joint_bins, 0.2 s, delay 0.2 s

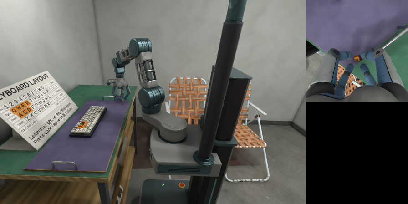R joints 44 6 14 108 0 58 39, 411 -392 44, 0 0 -100, 1 -100 0, 36, tips 0 -28 158, 27 0 157, 0 27 157, -27 0 157. Torso joints 532. Base. Camera 161 675 529, 1 -90 -43, -100 -2 2

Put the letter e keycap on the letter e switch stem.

122 137 129 128 128 128 165 58 128 128 128 128 128 128 128 128 128 128 128 128 128 128 128 128
